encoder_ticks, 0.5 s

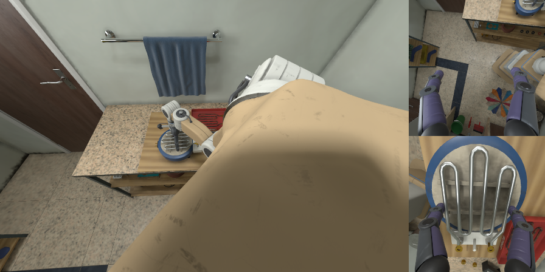R joints 13 3 17 81 2 -92 39, 398 -388 120, 3 0 -100, 52 -85 2, 121, tips 0 -69 148, 0 69 148. L joints 16 136 27 143 -43 37 -139, 301 276 590, 38 -20 -90, -71 -69 -15, 126, tips 0 75 146, 0 -74 147. Torso joints 707. Base. Head -63 55. Camera 71 -64 787, 25 -51 -82, -89 -46 2
2199,2087,2240,2973,2067,997,2497,121,0,-69,148,0,69,148,2233,3591,2353,3673,1563,2469,468,126,0,75,146,0,-74,147,707,0,0,2048,1332,2675

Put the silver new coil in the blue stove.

2201,2087,2241,2950,2067,1019,2496,88,0,-63,149,0,56,151,2233,3591,2353,3674,1562,2469,468,126,0,75,146,0,-74,147,707,0,0,2048,1334,2675
